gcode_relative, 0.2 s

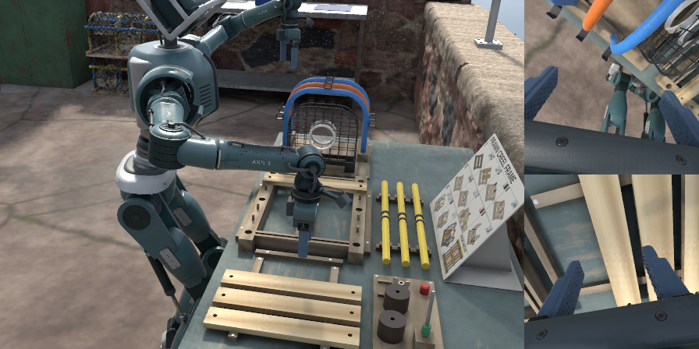R 392 -522 142, 1 0 -100, -21 -98 0, 64. L 400 363 359, 0 -1 -100, 26 -97 1, 110. Base. Camera 260 -1588 826, 2 90 -43, 100 -2 2

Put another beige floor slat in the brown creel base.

T1 G91 G1 X0.0 Y-0.2 Z-9.2 A0.0 B0.0 C0.3 S64.2
